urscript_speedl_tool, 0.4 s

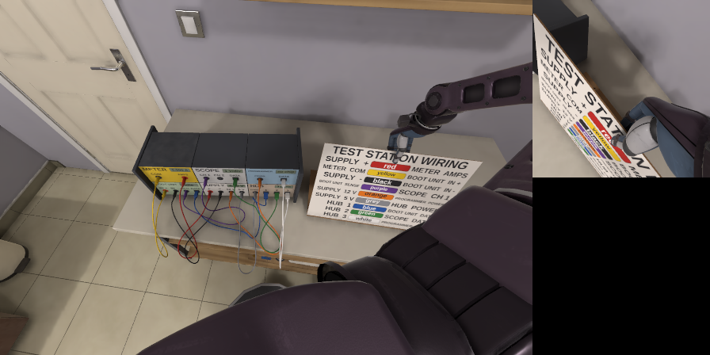R 364 492 372, 1 87 -49, -2 49 87, 0, tips 12 33 104, 16 43 104, 3 42 105, -10 40 101, -23 42 91. Base. Head -21 58. Camera 1555, 0 85 53, 100 0 0

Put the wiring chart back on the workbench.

speedl(in_tool([-0.001, 0.023, -0.004, 0.00, 0.00, 0.00]), a=5)
rq_move(255)
set_thumb([0.000, 0.000, 0.000])
set_index([0.000, 0.000, 0.000])
set_middle([0.000, 0.000, 0.000])
set_ring([0.000, 0.000, 0.000])
set_little([0.000, 0.000, 0.000])
set_base([0.000, 0.000, 0.000])
set_head([0.00, 0.00])
